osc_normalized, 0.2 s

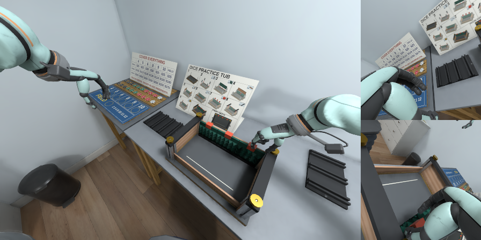R 467 -203 147, 0 -1 -100, 12 99 -1, 19, tips 15 19 104, 12 64 105, 5 36 62. L 429 332 322, 0 0 -100, -100 0 0, 40, tips 13 -13 105, 20 -65 106, 6 -66 106. Base. Camera 167 19 518, 72 17 -67, 20 -98 -3

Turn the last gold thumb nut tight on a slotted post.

[0.084, -0.025, -0.005, -0.001, 0.002, 0.005, 0.57, -0.006, -0.021, 0.001, 0.000, 0.000, 0.000, 0.000, 0.000, 0.000, 0.005, 0.000, -0.001, 0.000, 0.000, 0.000, -0.01, 0.000, 0.000, 0.000, 0.000, 0.000, 0.000, 0.000, 0.000, 0.000, 0.000, 0.000, 0.000]
